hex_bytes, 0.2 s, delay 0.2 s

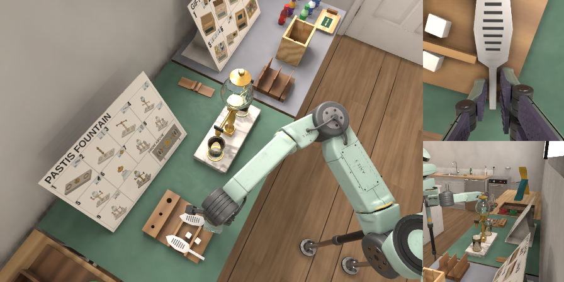R 43 935 162, -3 100 1, 21 0 98, 15. Base. Camera 961, 4 90 44, 100 -4 0

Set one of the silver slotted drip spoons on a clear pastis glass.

800800800800800800FFF800800800
